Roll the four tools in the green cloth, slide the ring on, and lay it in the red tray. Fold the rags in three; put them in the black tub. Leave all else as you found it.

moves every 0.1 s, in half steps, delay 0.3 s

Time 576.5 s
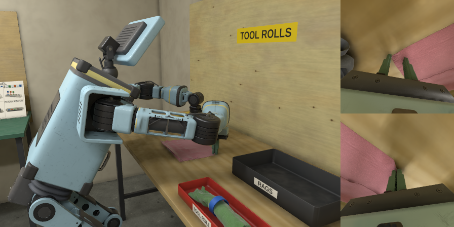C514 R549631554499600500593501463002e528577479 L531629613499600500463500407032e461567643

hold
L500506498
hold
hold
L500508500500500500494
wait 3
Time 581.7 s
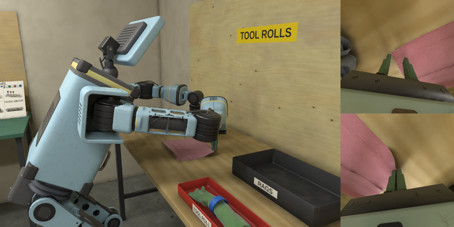C514 R548626553503600498597497474002e528574479 L531627613500600500463500407033e460567643

hold
L500502498500502500500
L501506496500504500500
L501510494500504500500
L502512492500504500500
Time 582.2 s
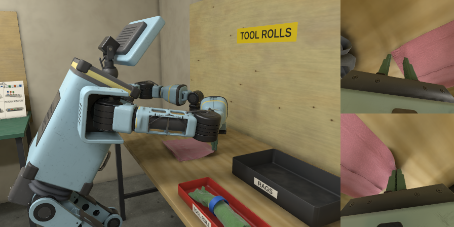C514 R548626553503600498597497474002e528574479 L531627613500600500462500407033e460567643

L504510493500506500500
L503508495
L500504498500502500500
hold
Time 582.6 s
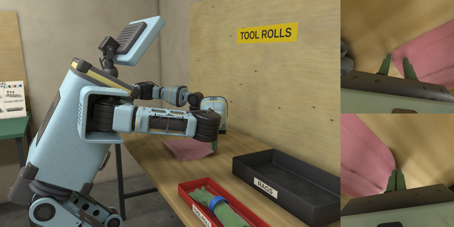C514 R548626553503600498597497474002e528574479 L531629611500600500459500409033e461568642

L500500500
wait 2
L500502500
L500506500
L500508500
L500508500500500500495
hold
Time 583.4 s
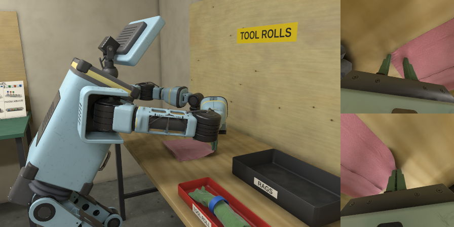C514 R548626553503600498597497474002e528574479 L531630611500600500458500409033e461569642

hold
hold
L498508498500500502496
hold
L499508496500500502495
